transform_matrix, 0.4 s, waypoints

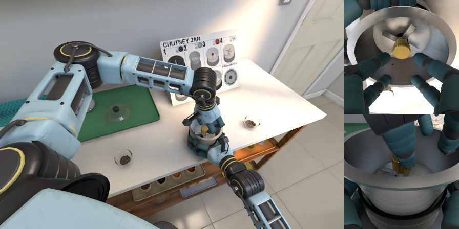R 471 114 34, 55 79 -28, 82 -57 0, 103, tips 19 -58 132, 19 62 132, -19 66 131, -19 -64 131. L 494 116 96, 29 -13 -95, 43 90 0, 30, tips 19 23 131, 19 -23 131, -19 -23 131, -19 22 131. Base. Head 32 48. Camera 120 42 546, 56 36 -74, 54 -84 0
right matrix: 0.159 0.821 0.548 0.471 0.232 -0.571 0.788 0.114 0.960 0.002 -0.281 0.034; gripper: 0.103; thumb: 0.019 -0.058 0.132; index: 0.019 0.062 0.132; middle: -0.019 0.066 0.131; ring: -0.019 -0.064 0.131
left matrix: -0.858 0.427 0.286 0.494 0.406 0.904 -0.132 0.116 -0.315 0.003 -0.949 0.096; gripper: 0.030; thumb: 0.019 0.023 0.131; index: 0.019 -0.023 0.131; middle: -0.019 -0.023 0.131; ring: -0.019 0.022 0.131
base: 0.000 0.000 0.000
head: 0.566 0.838

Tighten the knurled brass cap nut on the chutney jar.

right matrix: 0.160 0.821 0.548 0.471 0.232 -0.571 0.787 0.115 0.960 0.001 -0.281 0.033; gripper: 0.088; thumb: 0.019 -0.033 0.134; index: 0.019 0.023 0.136; middle: -0.019 0.022 0.135; ring: -0.019 -0.021 0.135
left matrix: -0.858 0.428 0.285 0.493 0.407 0.904 -0.132 0.116 -0.314 0.003 -0.949 0.078; gripper: 0.025; thumb: 0.019 0.019 0.131; index: 0.019 -0.018 0.131; middle: -0.019 -0.018 0.131; ring: -0.019 0.018 0.131
head: 0.563 0.836
